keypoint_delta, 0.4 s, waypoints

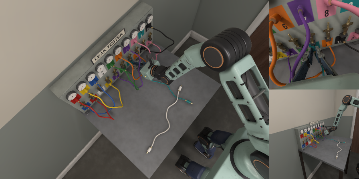R -85 865 500, -63 53 56, 66 0 75, 13. Base. Camera 938, -9 93 36, 100 10 0

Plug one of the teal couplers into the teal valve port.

R497501506510502510493502490
